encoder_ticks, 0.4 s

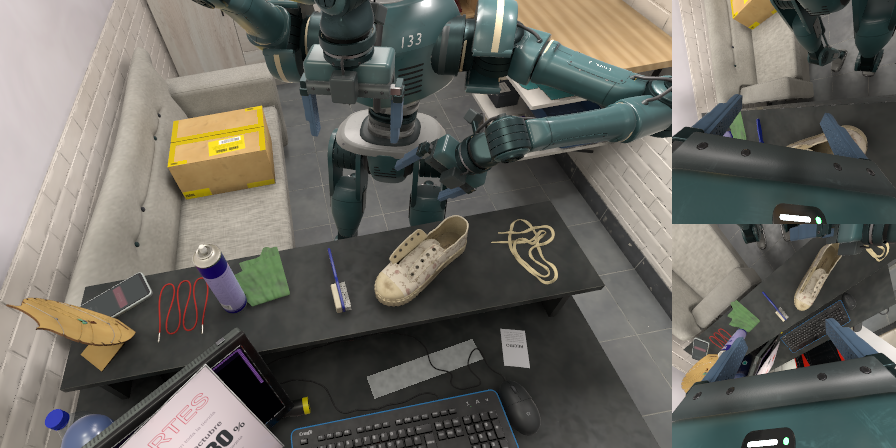R joints 137 6 -106 71 -43 97 -118, 416 14 381, 0 0 -100, 0 100 0, 110. L joints 78 69 -78 135 -63 64 -125, 282 116 150, -19 -63 -75, 0 77 -64, 110. Torso joints 486. Base. Camera 892 139 785, -58 -21 -79, -23 97 -9
3611,2112,843,2857,1563,3155,703,110,2932,2828,1166,3579,1326,2776,630,110,486,0,0,2048

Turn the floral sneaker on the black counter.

3611,2112,843,2857,1563,3155,703,110,3008,2784,1105,3587,1148,2917,505,110,486,0,0,2048
